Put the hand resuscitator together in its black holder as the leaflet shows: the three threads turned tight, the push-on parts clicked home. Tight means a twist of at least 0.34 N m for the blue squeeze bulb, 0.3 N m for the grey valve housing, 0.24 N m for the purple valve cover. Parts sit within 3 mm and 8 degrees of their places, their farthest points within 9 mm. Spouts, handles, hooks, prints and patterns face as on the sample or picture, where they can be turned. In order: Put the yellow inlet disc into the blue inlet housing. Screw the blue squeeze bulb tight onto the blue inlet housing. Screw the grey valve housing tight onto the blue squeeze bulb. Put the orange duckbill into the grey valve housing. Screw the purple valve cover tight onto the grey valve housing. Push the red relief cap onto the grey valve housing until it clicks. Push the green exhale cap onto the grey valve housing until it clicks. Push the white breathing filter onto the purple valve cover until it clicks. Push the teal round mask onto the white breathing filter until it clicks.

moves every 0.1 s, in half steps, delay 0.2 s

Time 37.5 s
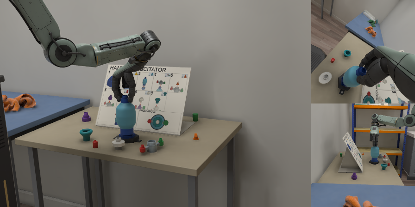C515 R466595644500600501420499559030t519529649i531579651m508579650r487548580e417539592

R500500500498528499500t503523494i499488497m499490497
R498500499500552500500r500500496
R498500499501576498500t503523493i498487496m499489496r500500497
R498500499501588498500r500500497
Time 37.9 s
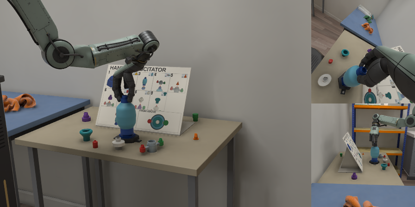C515 R466595645500600500440500580027t519532648i532579650m507578649r487548575e412542589

R497500498500590500500r500501497
R497500501500586500500
R497500501501580498500t504523494r500501497
R498500499501574498500
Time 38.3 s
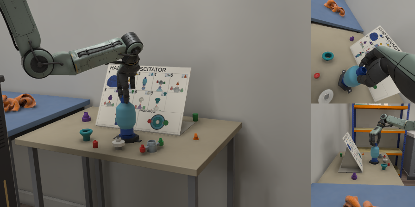C515 R466595644499600499495501600027t518532648i531579650m507578649r487549572e395547580

R498500499501568498500r500501497
R499500502501564498500
R499500502499560497500
R499500502499556497500t505523493r500502499
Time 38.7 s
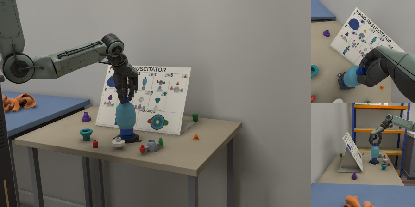C515 R465595644499600500546500589027t518532649i531579650m507578649r487550568e381549575

R499500502500554500500
R499500502500554500500
R500500500499554497500
R499500502499554497500
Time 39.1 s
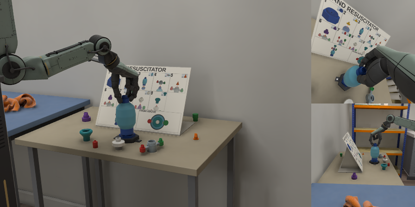C515 R465595645499600500579500562027t519532648i531579650m507578649r487552567e376549572

R499500502500554500500
R499500502500556500500
R499500502500558500500
R499500502499558502500
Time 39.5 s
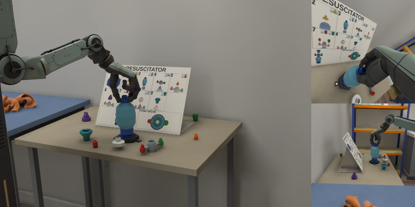C515 R465595645500600500598500519027t519532648i531579650m507578649r487552567e377549572

R501500503499562502500
R501500503497570501500
R499500502497574501500
R501500503499578502500
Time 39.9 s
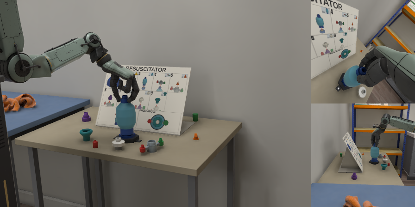C515 R465596645500600500597500476027t520532648i531579650m507578649r487552567e383549580

R502500501499582502500
R502500501499574502500
R499500502499560502500t503519495i498488497m500492498
R499500502499536502500t501508498i499495499m500497499
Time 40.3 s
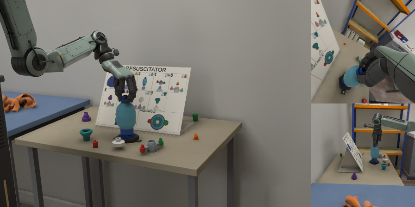C515 R466596645501600500568500426027t520532648i531579650m507578649r487552567e392546594

R500500500t500499500i500501500m500500499
Rm500501500
Ri500501500
Rt501500500i500501500m500501500
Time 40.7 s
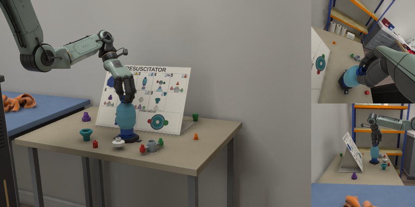C515 R465596645500600500555500417030t519530649i531580650m507579649r487552567e395544598

Rt501498500i500502500m500502500
Rt501495500i500505500m500505500r500499502
Rt500496500i499505500m500506500r500497507
Rt500499500i499503500m501505500r500497508
Rm501502500r500498508
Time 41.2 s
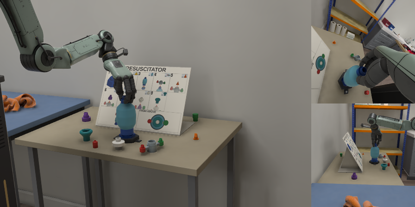C515 R465596645500600500555500417040t520526649i531586650m507585649r487550572e395544598

R500500500500484500500t500498500i500502499m500502500r500499505
R500500500500462500500i500502500m500501500r500500504
R498500499500438500500r500500502
R497500498500422500500
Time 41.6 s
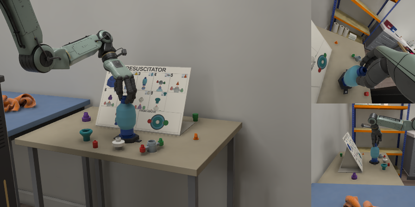C515 R466596645500600500566500425043t520525649i531587650m508587649r487548579e393545595

R497500498500418500500
R498500499501422498500
R500500500503426499500
R501500498503432499500
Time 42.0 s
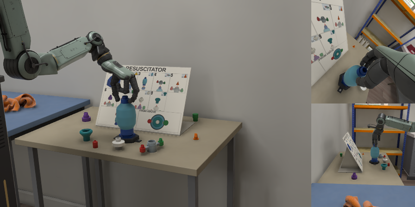C515 R465596645500600499597500475044t520524649i531588650m508588649r487549579e383549581

R501500498501440498500
R500500500501442498500
R500500500503444499500
R499500497502446501500
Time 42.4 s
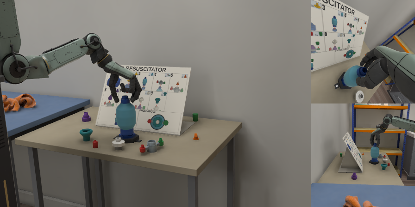C515 R465596645500600499596500529044t520524649i531588650m508588649r487549579e377549573

R501498498500448500500
R500500500500448500500
R500502500502446501500
R501500498502446501500
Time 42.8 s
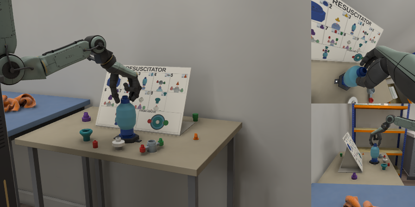C515 R465596645500600499580501561044t520524649i531588650m508588649r487549579e376549572

R501500498500446500500
R500500500500444500500
R500500500500442500500
R503500499500436500500
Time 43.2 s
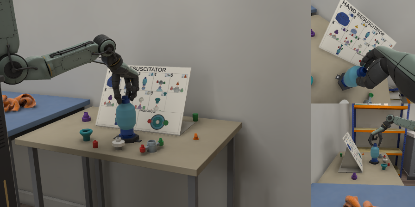C515 R465596644500600500548500588044t520524649i531588650m508588649r487549579e380549574

R503500499500432500500
R503500499499428502500
R503500499499420502500
R502500501499414502500t500501500i500499500
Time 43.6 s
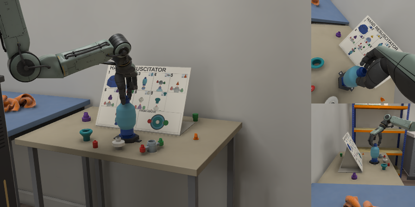C515 R465596644501600500498500600044t520524649i531588650m508588649r487549579e393548580

R500500500497410501500
R500500500497412501500t500503500i500497500m500498500
R502500501499428502500t500506500i500494500m500495500
R500498500499448502500t500509500i500491500m500492500
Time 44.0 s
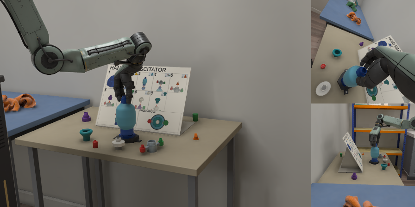C515 R466596645501600501431500573041t520526649i531586650m508586649r487549579e411542588

R498498499497474501500t500510500m500490500
Rt500502500i500494499m500496500
R500500500t500502499i500497499m500500499
Rt501511497i499493498m500497498r500500498
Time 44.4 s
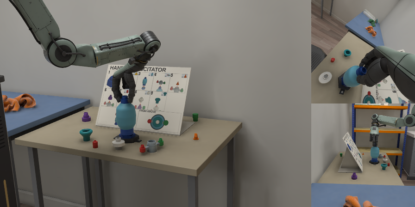C515 R466595644500600500420500560030t520531649i531580651m508580650r487549579e416539592

R500500500500502500500t502522494i499490497m500493497r500500496
R500500500500518500500t503533489i498484495m499486495
R500500500500540500500t503529490m499487495r500500496
R498500499500564500500t504531489i497483495m499486495r500500497
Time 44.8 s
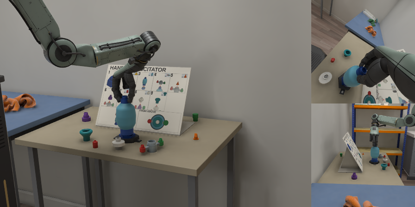C515 R466596645500600500423500564027t519533648i532579650m508579649r487549576e415540591

R497500498500584500500t505533488i497481494m499485494r500500497
R497500498501590498500t506537486i497479493m499483493r500501497
R497500501501588498500t506540483i496477492m500481492r500501497
R497500501501582498500r500501497
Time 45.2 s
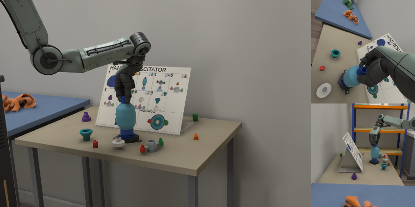C515 R466596644500600500471500596026t519533648i532579650m507579649r487549572e401546583

R499500502501576498500r500501497
R500500500501570498500
R498500499501566498500
R497500501498562499500t507540483i497477492r500501499
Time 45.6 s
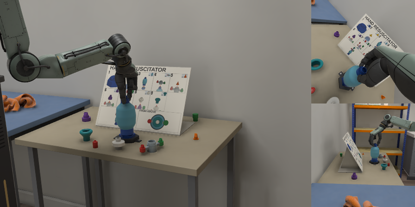C515 R465596644500600500535500594026t519534648i531579650m508579649r487550568e385549577

R499500502498558499500
R499500502501556498500
R499500502501554498500
R499500502498552499500
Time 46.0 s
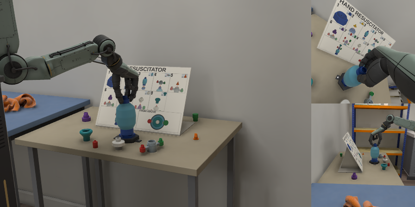C515 R465596644500600500568500573026t519534648i532579650m509579649r487551568e377549572

R499500502498552499500
R499500502500554500500
R499500502500554500500
R499500502498556499500
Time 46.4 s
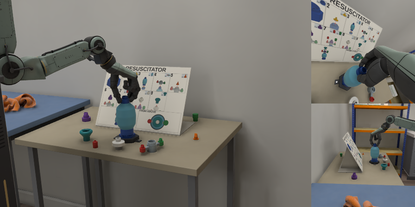C515 R465596645500600500592500540026t519534648i532579650m509579649r487551567e376549571

R499500502497558501500
R501500503499560502500
R502500501499564502500
R500502500499570502500
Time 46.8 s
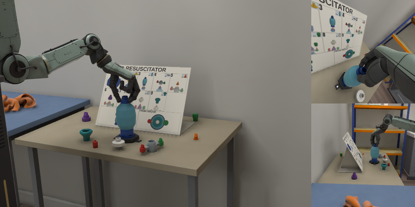C515 R465596645500600500600500497026t519534648i532579650m509579649r487551567e380549576

R499500502499576502500
R501500503499582502500
R501500503499580502500
R501500503499568502500
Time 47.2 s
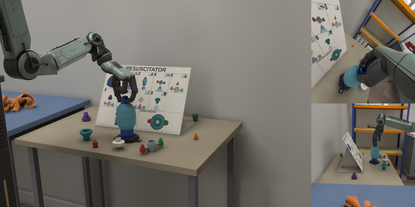C515 R465596645501600501582500443026t519534648i532579650m509579649r487551567e388547588

R501500503498550503500t508540483
R500500500498526503500
R500500500499508502500
hold
